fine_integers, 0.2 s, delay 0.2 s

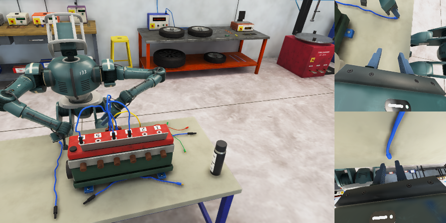R 298 -115 43, -60 -29 -75, 44 -90 0, 27. L 306 143 138, -1 -69 -72, -100 1 0, 46. Base. Camera 1485 161 954, -80 26 -54, 28 96 5
29813,-11470,4332,27206,6275,-10342,2654,30566,14263,13810,17661,-17767,7068,4613,0,0,0

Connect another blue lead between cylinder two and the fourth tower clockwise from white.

29860,-11539,1889,27441,6327,-9886,2500,30564,14259,13825,17665,-17766,7066,4613,-16,22,0
